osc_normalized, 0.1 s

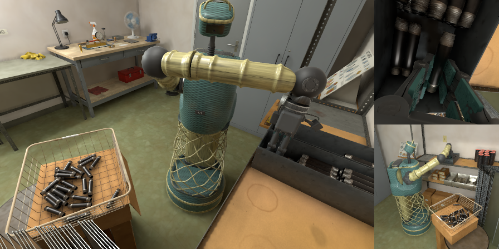R 653 323 1182, 22 -9 -97, 91 -34 23, 21. Base. Camera 1150 143 1587, -79 -18 -58, -26 96 6

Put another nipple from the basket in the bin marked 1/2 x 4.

[0.007, -0.003, -0.054, 0.002, -0.008, -0.001, 1.00, 0.000, 0.000, 0.000]
